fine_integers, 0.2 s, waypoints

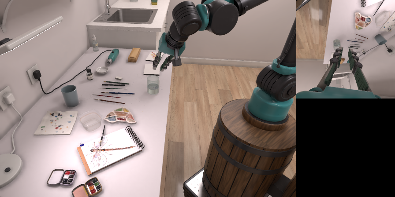R 512 387 288, 54 -7 -84, 53 80 28, 20. Camera -58 871 668, 65 -48 -59, -60 -80 0
51155,38671,28847,8316,24405,1547,2005

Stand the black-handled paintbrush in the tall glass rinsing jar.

52132,42802,25719,8534,25154,2098,2007
